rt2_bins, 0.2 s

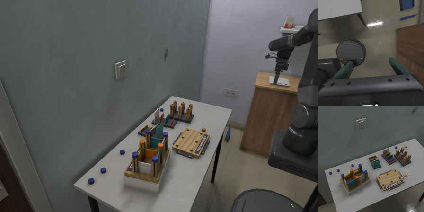R 244 -410 279, 0 0 -100, 0 -100 0, 110. Base. Camera 244 1066 747, 47 -75 -47, -85 -53 1

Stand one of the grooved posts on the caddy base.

0 128 128 128 128 128 128 0 128 128 128
